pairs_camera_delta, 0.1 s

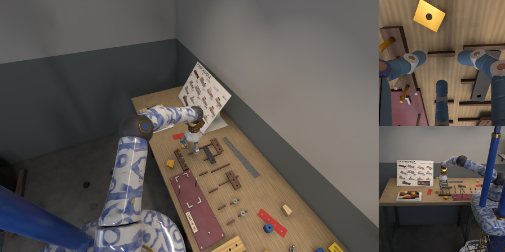R 15 115 954, -4 67 74, 99 12 -5, 48, tips 0 -32 147, 28 16 146, -27 16 147. Base. Camera 842, 4 -68 -74

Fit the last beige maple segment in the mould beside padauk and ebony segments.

position x=-1 y=+0 z=+1 rotation rx=-0.1 ry=+0.1 rz=-0.1 grip=-1 thumb thumb_x=+0 thumb_y=+1 thumb_z=+0 index index_x=+0 index_y=+0 index_z=+0 middle middle_x=+0 middle_y=+0 middle_z=+0 | base forward=+2 left=-7 turn_left=-0.1
